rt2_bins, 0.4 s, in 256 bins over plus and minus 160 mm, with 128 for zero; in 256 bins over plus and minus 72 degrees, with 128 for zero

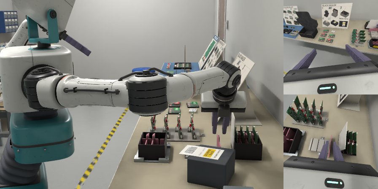R 595 -208 95, 25 53 -81, 91 -42 0, 20. L 264 387 316, 79 -5 -61, -6 -100 0, 128. Base. Camera 16 -1184 474, 30 93 -22, 95 -31 -2

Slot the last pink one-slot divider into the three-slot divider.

0 128 128 113 128 128 128 215 128 128 128 128 128 128 0 128 128 128
